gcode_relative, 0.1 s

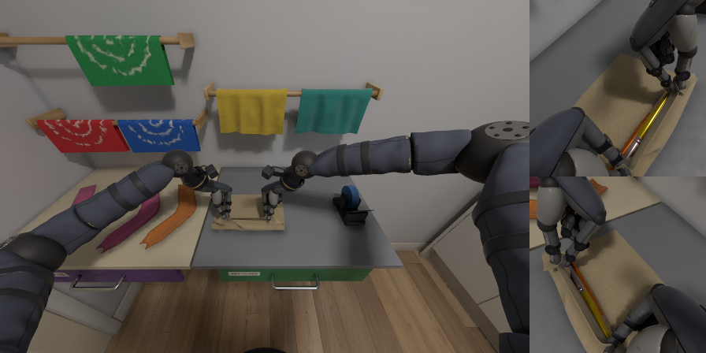R 507 -10 854, -41 15 -90, 80 52 -28, 0, tips 15 39 125, 17 51 125, 6 45 63, -10 43 56, -22 42 51. L 508 127 856, -41 -15 -90, -80 53 28, 0, tips 14 -39 125, 16 -52 126, 7 -45 63, -10 -43 56, -22 -41 51. Base. Head 0 39. Camera 136 0 1316, 78 0 -63, 0 -100 0

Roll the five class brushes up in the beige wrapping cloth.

T1 G91 G1 X3.1 Y-1.0 Z-2.0 A-0.4 B1.0 C-3.3 S0.0
T2 G91 G1 X2.1 Y0.3 Z-3.0 A0.4 B1.3 C2.9 S0.0
